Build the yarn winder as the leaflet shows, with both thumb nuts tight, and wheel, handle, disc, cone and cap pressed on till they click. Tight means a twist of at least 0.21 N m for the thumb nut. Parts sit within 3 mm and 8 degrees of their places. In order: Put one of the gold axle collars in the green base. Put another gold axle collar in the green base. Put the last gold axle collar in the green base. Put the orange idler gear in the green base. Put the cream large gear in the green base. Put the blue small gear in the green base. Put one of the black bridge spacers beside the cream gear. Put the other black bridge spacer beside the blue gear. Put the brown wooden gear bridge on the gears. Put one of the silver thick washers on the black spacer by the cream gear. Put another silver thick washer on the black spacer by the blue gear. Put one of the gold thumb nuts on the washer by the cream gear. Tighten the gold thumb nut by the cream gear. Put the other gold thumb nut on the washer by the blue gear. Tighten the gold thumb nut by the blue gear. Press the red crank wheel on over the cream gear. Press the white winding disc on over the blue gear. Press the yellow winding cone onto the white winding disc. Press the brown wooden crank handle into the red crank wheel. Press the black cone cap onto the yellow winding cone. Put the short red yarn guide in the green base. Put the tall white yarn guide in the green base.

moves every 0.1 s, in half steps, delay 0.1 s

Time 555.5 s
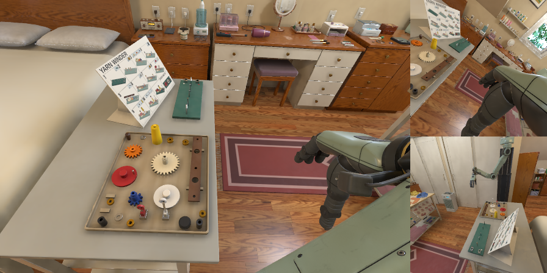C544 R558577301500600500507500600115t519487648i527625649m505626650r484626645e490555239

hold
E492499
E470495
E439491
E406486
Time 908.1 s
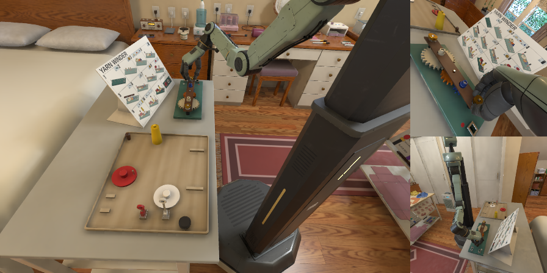C544 R491635512500600500405500468019t520538648i531574650m508579650r487548579e554585449

R497498500502578501500t503527490i498486495r500500496
R497498500502574501500
R497498500502570501500r500500497
R499498502500568500500r500501497
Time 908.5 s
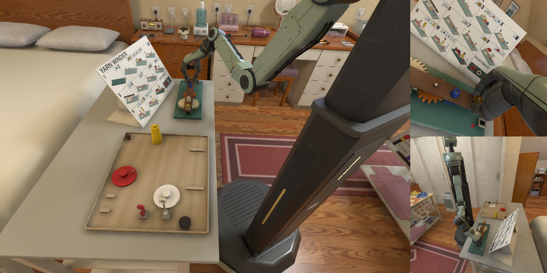C544 R491635511500600499404500526017t521539648i531572649m508578649r487548574e559595433

R499498502501566498500
R499498502501564498500r500501497
R500498500502562501500
R499498502502562501500t501527489r500501497
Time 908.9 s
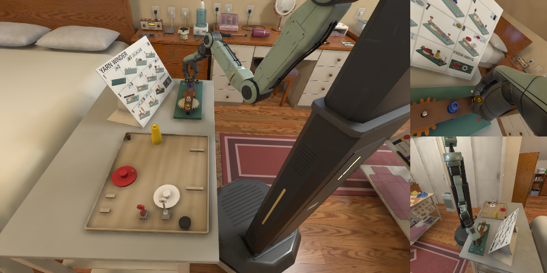C544 R490635511500600499429501570017t521539648i531572649m508577649r487549571e559599423

R499498502500564500500
R499498502501564498500
R499498502501566498500r500502499
R500498503500568500500
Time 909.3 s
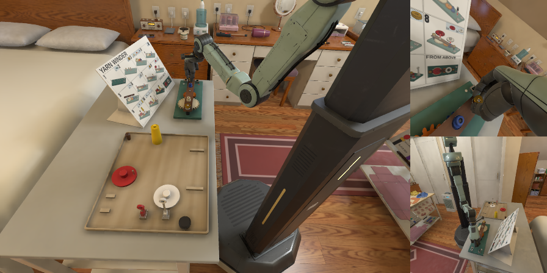C544 R490635511500600500470500596017t521539648i531572649m508577649r487550568e556600420

R500498503498568499500
R500498503498570499500
R500498503498574499500
R502498501500578497500
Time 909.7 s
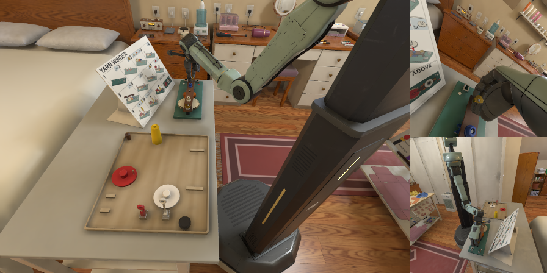C544 R489635512499600500523500597017t521539648i531572649m508577649r487552568e547596423

R502498501500580497500
R502498501500578500500t500521493i498491497m500489496
R503498503500574500500t500507498i499497499m500496499
R503498503498570499500t500499500i500501500m500501500
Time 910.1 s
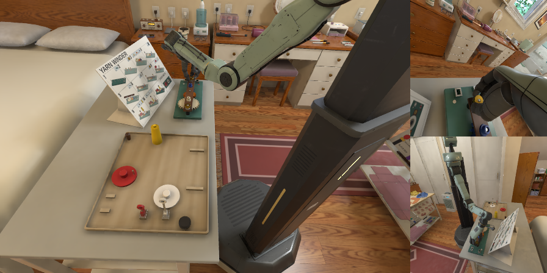C544 R489635512500600501574500567017t521539648i531572649m508577649r487552568e534587431

R502498501497564500500
R503498500500538500500i500501500m500501500
R501498498500512500500t501500500i500501500m500501500
Rt501500500i500502500
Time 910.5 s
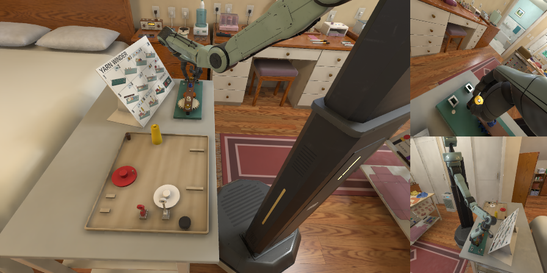C544 R490635513500600501596500529021t520536648i531574649m508579650r487552568e525575441

hold
R500500500500494500500i500502500m500501500
R499500502500470500500t499496499i500505500m500503500r500499502
R498500499500446500500t499495500r500497507
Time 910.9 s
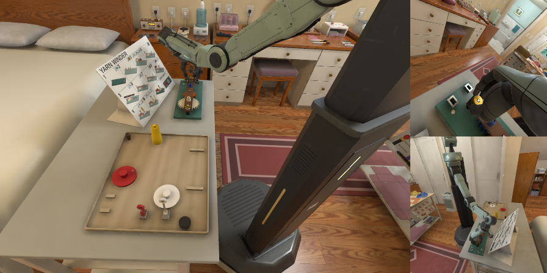C544 R490635513500600500596500530024t521535648i531576649m508580650r487552568e525575441

R500500497500434500500i500505500r500497508
R500500497500426500500t499498501i500503501r500498508
R501500498500420500500r500499505
R501502498502420501500r500500504
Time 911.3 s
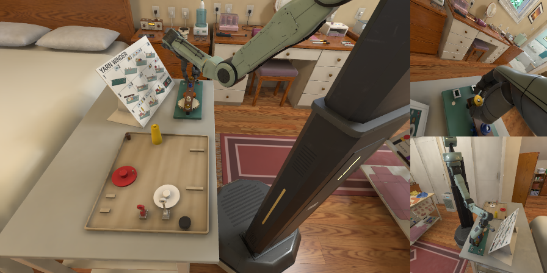C544 R490635512500600499571500571033t520530648i531581649m508582650r487549576e535587431

R501500498502422501500r500500502
R500500497502424501500
R501500498502428501500
R501500498500432503500
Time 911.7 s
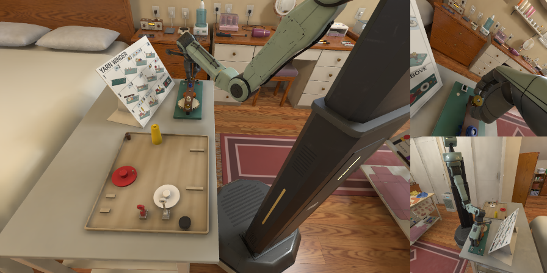C544 R490635512501600500518500598033t520530649i531582650m508582650r487549579e548597422

R501500498500432503500
R503500500500434503500
R503500500499436502500
R503500500499436502500
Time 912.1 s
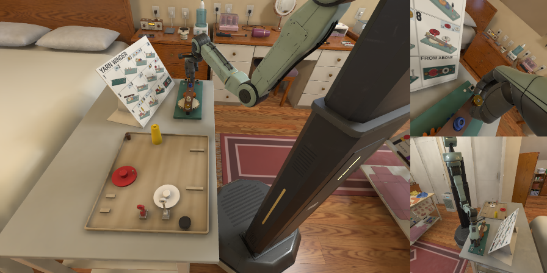C544 R490635511501600500466500594033t520530649i531582650m508582650r487549579e556600420

R502500501500438503500
R502500501499438502500
R502500501499436502500
R502500501499434502500
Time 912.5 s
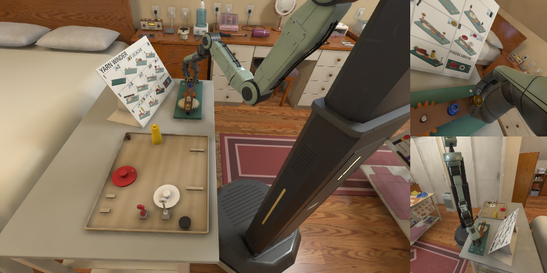C544 R490635511501600501426500567033t520530649i531582650m508582650r487549579e559599424

R502500501499434502500
R502500501497432500500
R502500501497428500500t500503500i500497500m500497500
R502498501497424500500t500506499i499496499m500498499
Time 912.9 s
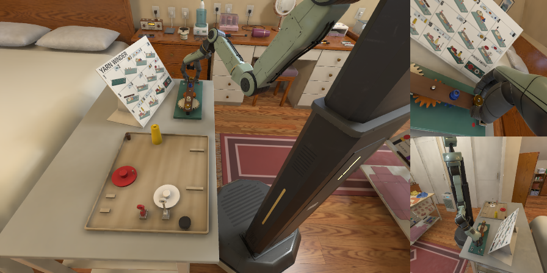C544 R491635511500600501402500521033t520530649i531582650m508582650r487549579e558595434

R502498501497422500500t500501500i500498500m500499500
R503498503497426500500t500503500i500496500m500497500
R502498501497428500500t500503500i500496500m500496500
R502498501498440499500i500494500m500496500
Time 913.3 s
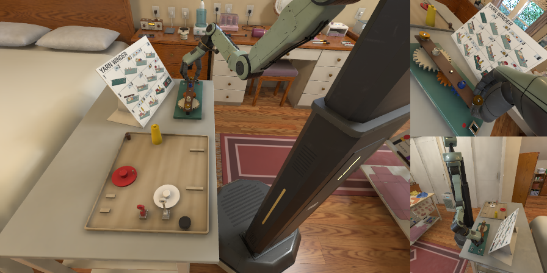C544 R491636512500600501407500464027t520533649i531579650m508580650r487549579e553584449

R500496500498490499500t500504500i500495500m500501500
R500498500498544499500t500503499i500498499m500498499
R501498498500568500500t501515496i499494498m500493498r500500497
R500500497502576501500t502524491i498489495m500487495
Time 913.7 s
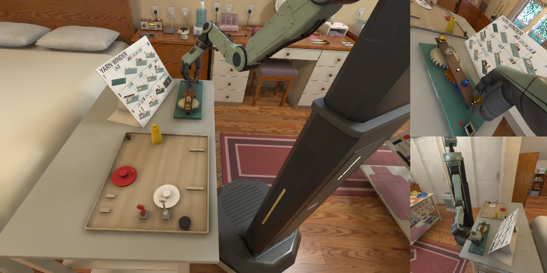C544 R491635512500600500410500455021t520536649i531574650m508579650r487549579e552582452

R498500499502578501500t503528489i497486495m499484494r500500496
R497500500500576500500r500500497
R497498500500572500500t503527490i498486496m499484494r500500497
R497498500502570501500t502527490r500500497
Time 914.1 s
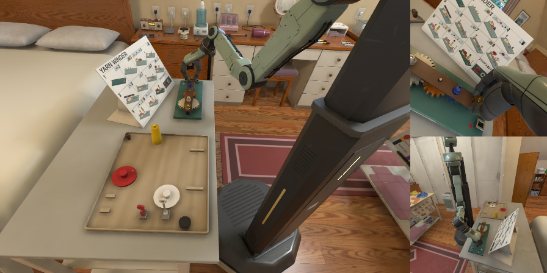C544 R491635511500600499401500512017t521540648i530573649m507578650r487549575e558593437

R499500502502568501500i498486495r500501497
R499500502500566500500
R499500502501564498500t501526490i497487495m500486494r500501497
R499500502501564498500t501525491i498488496r500501497
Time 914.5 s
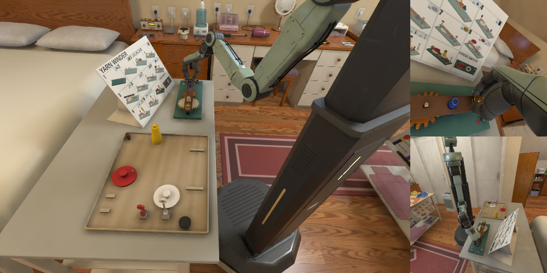C544 R490635511499600499421500561017t521539648i531573650m507577650r487549572e560599425

R499500502500564500500
R499500502500562500500r500501498
R499500502501562498500t501524491r500501498
R499500502501566498500i497489496m499487494
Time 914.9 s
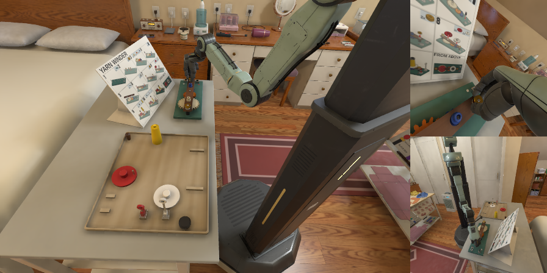C544 R490635511499600500459500591017t521539648i531572650m508577650r487551569e557600420

R500500503500568500500
R500500503498568499500
R500500503500572497500t501525491i498488496
R502500501500574497500t501526490m500486494
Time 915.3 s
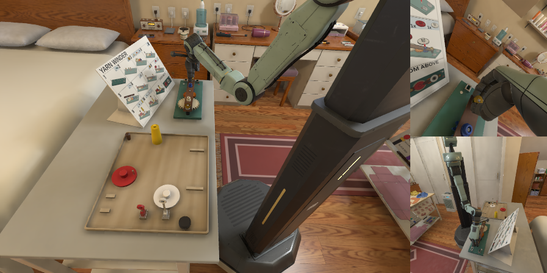C544 R489635512499600500509500600017t521539648i530573650m507577649r487551567e550598421

R502500501500576500500
R503500503500580500500
R502500501498580499500t500520493i499491497m500490496
R502500501498574499500t500507498i500497499m500496499
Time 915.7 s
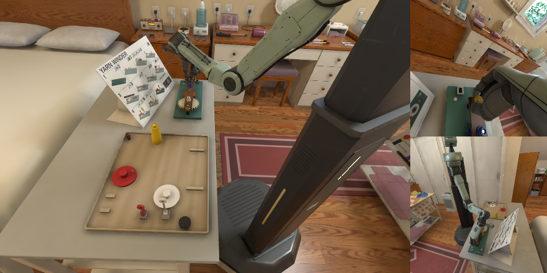C544 R490635512499600501563500577017t521539648i530573650m508577649r487551567e537590429

R502500501498570499500t500499500i500501500m499500500
R502498501498564499500m499500500
R502498501498538499500i499501500m500501500
Rt500500499i499501500
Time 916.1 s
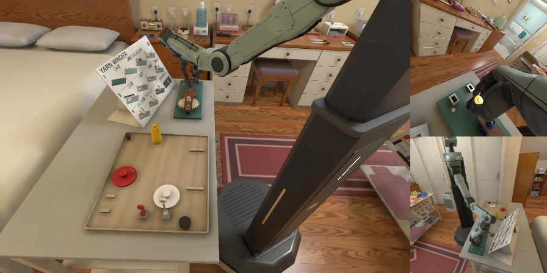C544 R490635513500600500594500533021t520536648i531574650m508578650r487551567e526576440

Rt501499500i500503500m500502500
hold
R500500500
Rm500500499
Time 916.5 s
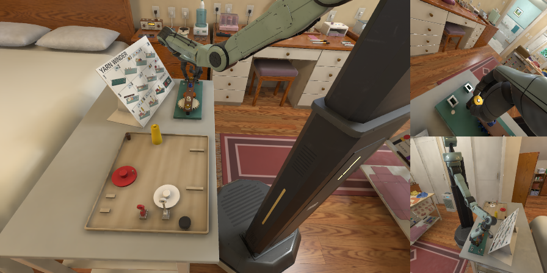C544 R490635513500600500596500528025t521534648i531577650m508580650r487551567e525574442

Rm500498500
R499500502m500498500
hold
hold
hold
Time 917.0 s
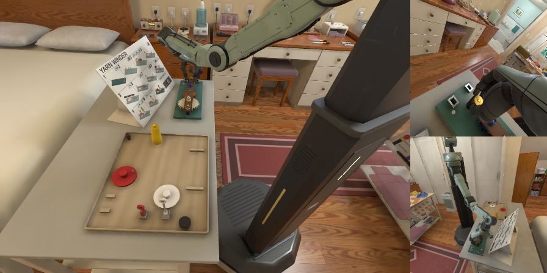C544 R490635513500600500596500529024t521534648i531577650m508579650r487551567e524574442

R498500499500472500500t500497500i500504500m500503500r500499502
R498500499500444500500t499496500i500505500m501504500r500498506
R500500497502434501500r500497508
R500500497502428501500t499498500r500498508
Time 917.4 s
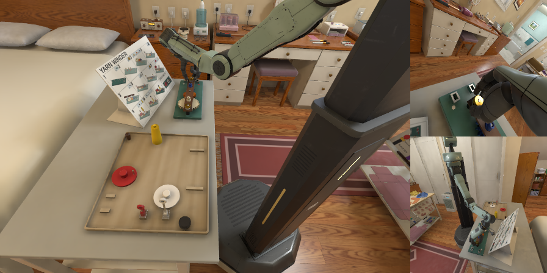C544 R489635513500600500585500553030t521532648i531581650m508582650r487550571e528580437

R500502497500422500500r500499506
R501502498500422500500r500500504
R503500497502424501500r500500503
R501500496502424501500
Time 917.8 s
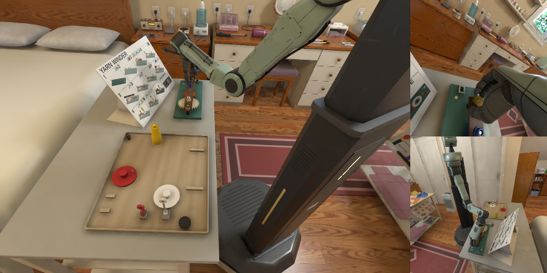C544 R489635512501600499540500591033t520531648i531582650m509583650r487548578e541592426

R501500498502426501500
R503502500500430503500
R503502500500432503500
R501500498500434503500
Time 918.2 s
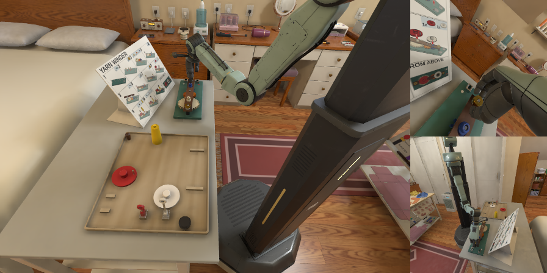C544 R490635512501600500486500599033t520530648i531582650m509583650r487548580e552599420

R501500498499436502500
R503502500499438502500
R502500501499438502500
R502500501499436502500
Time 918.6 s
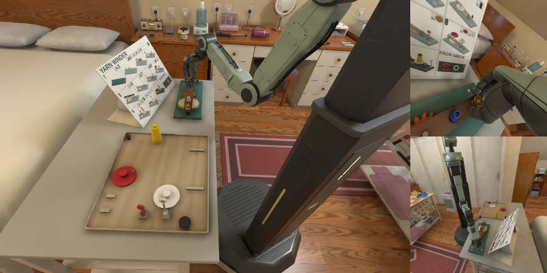C544 R490636511501600500440500580033t520530648i531582650m509583650r487548580e558600421

R503500500499436502500
R503500500499436502500
R502500501499434502500
R502500501499430502500
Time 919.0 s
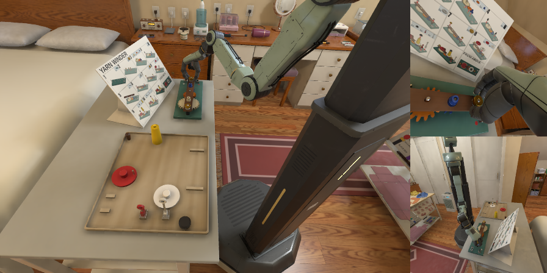C544 R490635511500600501409500542033t520530648i531582650m509583650r487548580e559598428

R502500501497428500500t499502500i500498500m500497500
R503500503497426500500t500505499m499497499r500500499
R503500503497424500500t499500500i500500501m500499500r500501500
R503498503497426500500t500502500i500498500m500497500
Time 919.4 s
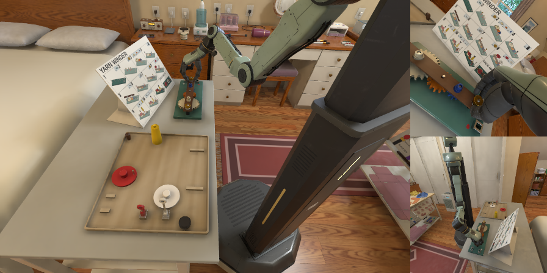C544 R491636512500600501401500487028t520533648i531580650m508580649r487548579e557591441

R500498503498428499500t500502501i500495500m500496501r500500501
R500498500498434499500i500494499m500495500
R500498500498480499500t500504500i500495500m500501500
R500498500498536499500t500502499i500499500m500498499
